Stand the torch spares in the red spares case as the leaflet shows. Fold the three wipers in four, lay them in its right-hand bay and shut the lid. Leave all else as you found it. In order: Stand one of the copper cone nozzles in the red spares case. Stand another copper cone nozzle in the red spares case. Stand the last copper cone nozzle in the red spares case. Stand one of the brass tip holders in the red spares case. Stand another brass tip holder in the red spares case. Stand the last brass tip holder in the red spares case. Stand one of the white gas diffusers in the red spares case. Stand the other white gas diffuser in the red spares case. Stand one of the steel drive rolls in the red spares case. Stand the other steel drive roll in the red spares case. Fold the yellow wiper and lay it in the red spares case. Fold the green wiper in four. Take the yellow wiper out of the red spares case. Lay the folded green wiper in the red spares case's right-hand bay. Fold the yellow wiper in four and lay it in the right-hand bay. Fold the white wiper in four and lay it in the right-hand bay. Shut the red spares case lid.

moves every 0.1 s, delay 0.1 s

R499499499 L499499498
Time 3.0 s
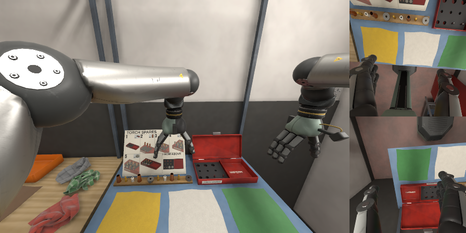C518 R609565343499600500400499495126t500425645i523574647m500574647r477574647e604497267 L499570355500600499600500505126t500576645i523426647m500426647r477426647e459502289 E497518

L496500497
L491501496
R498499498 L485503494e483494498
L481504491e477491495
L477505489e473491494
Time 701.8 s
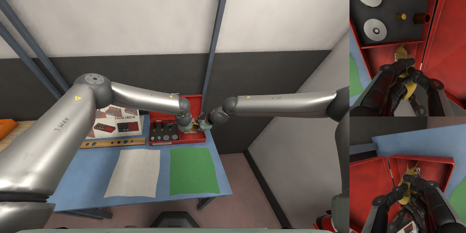C545 R537642374478584550508552415001t500491645i523499645m500510648r477501646e611546305 L517643373513584553492448585000t500508644i523506644m500491648r477504644e443547321 E500545

R500499489 L500500489
R501501489 L500502489
R501503489 L500503489
R500505490 L500505490
R500506491 L500506491
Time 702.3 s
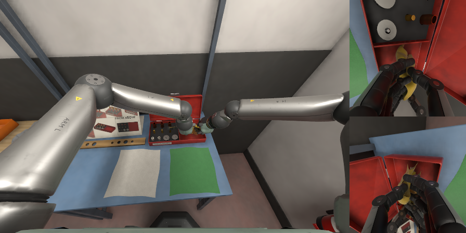C545 R538644369478584550508553415001t500491645i523499645m500510648r477501646e613547304 L517645367513584553492447585000t500508644i523506644m500491648r477504644e444548322 E500545

R500507492 L500507492
R500507492 L500507492
R500507492 L500508493
R500506493e498501502 L499507494
R499504496e498499501 L499504496
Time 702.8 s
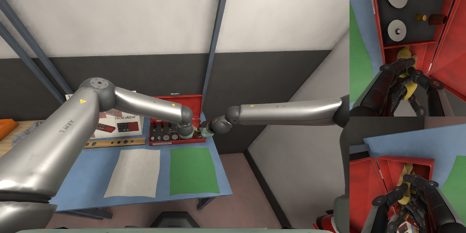C545 R538648366478584550508553415001t500491645i523499645m500510648r477501646e614548303 L518649364512584553492447585000t500508644i523506644m500491648r477504644e445551322 E500545

Re498501502
L499499499
hold
hold
R500497495 L499498495
R500496492 L499496492499500500500
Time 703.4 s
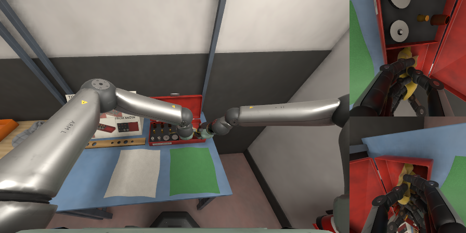C545 R538649365478584550508553415001t500491645i523499645m500510648r477501646e614549303 L518650363512584553492447585000t500508644i523506644m500491648r477504644e445551322 E500545

R500496490499500500500 L500496490
R500496489498500500500 L500496490499500500500
R500496489498500499500 L500496489498500500500
R499496490498500499500 L499496489497500500500
R499495489497500500500 L499495489497500499500
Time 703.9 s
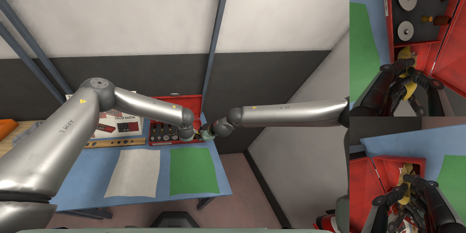C545 R539648360479585548508551414001t500491645i523499645m500510648r477501646e615547302 L518648358512585551492450586000t500508644i523506644m500491648r477504644e445550322 E500545

R500494488496500500500 L499494488497500499500
R500494486496500499500 L500494486497500500500
R499493485496500499500 L500494485496500500500e500493499
R500493485495500500500 L500494485495500500500
R500493484494500500500 L500493484494500500500
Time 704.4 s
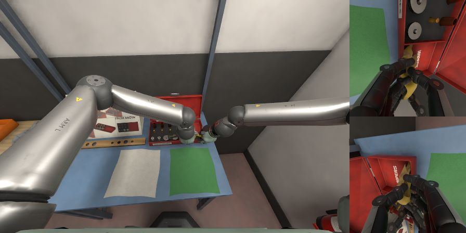C545 R539645353479588542509544411001t500491645i523499645m500510648r477501646e617544301 L518645351513588545492456589000t500508644i523506644m500491648r477504644e444547322 E500545

R500492484493500499500 L500492484493500499500
R499492485493500499500 L499492485492500499500
R499492487493500499500e497490501 L499492487492500499500
R499492489492500499500e496490502 L500493489492500500500
R500492490492500499500e496492502 L500493490492500500500
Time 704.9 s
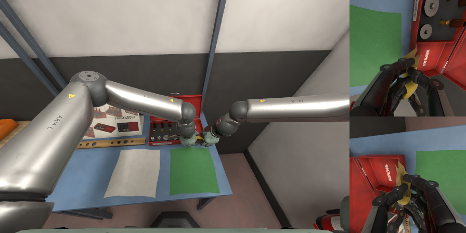C545 R540641345480593530509532406001t500491645i523499645m500510648r477501646e616540300 L519641344515593533492468594000t500508644i523506644m500491648r477504644e442545321 E500545

R500492492492500499500e496493502 L500493491493500499500
R499493493492500499500e495494503 L499493492493500499500
R499493493493500499500e495494503 L499493493492500499500
R499493494493500500500 L499493494492500499500
R499494495493500500500 L500494494493500500500
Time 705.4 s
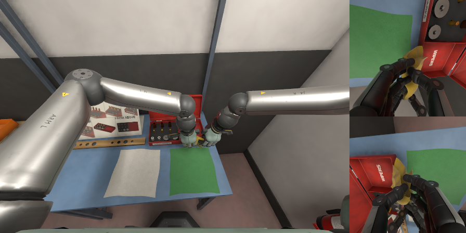C545 R540637341481597516509518402001t500492645i523499645m500510648r477501646e614536301 L519638340516597519491482598000t500508644i523506644m500491648r477504644e439544321 E500545

R499494496493500499500 L500495495494500500500
R499494496494500499500 L499494497494500499500
R499494497494500499500 L498495497494500499500
R499495497494500499500 L498495497494500500500
R499495498495500500500 L499495498495500500500
